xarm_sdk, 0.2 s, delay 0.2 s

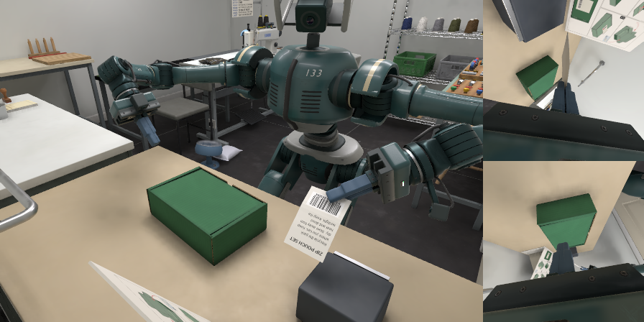R 521 -159 177, 1 67 -74, -100 3 1, 0. L 481 314 190, 60 -67 -44, 58 -1 82, 0. Base. Camera 929 487 501, -67 -58 -47, -65 76 -1
right.set_servo_cartesian([520.7, -159.4, 177.2, 179.2, 42.2, -92.2])
right.set_gripper_position(0)
left.set_servo_cartesian([481.3, 313.5, 189.6, 118.1, 22.3, 53.5])
left.set_gripper_position(2)
base.move(0.0, 0.0, 0.0)

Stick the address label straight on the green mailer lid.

right.set_servo_cartesian([529.8, -127.1, 166.2, 179.2, 42.1, -93.5])
right.set_gripper_position(1)
left.set_servo_cartesian([488.4, 194.7, 188.2, 117.7, 22.3, 51.5])
left.set_gripper_position(0)
